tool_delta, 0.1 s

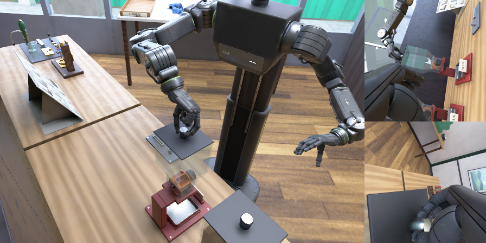R 27 478 524, -15 89 -44, 94 -2 -35, 17, tips 12 22 104, 20 52 105, 5 52 105, -8 36 47, -18 35 43. L 474 660 607, -47 69 -55, 88 45 -17, 81, tips 13 10 103, 18 -89 104, 3 -90 105, -11 -90 102, -24 -88 86. Camera 880, 3 64 76, 100 -5 0

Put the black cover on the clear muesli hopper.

R500499500500500500485t501511497i500495498m500494498r500500500l500500500 L500500500
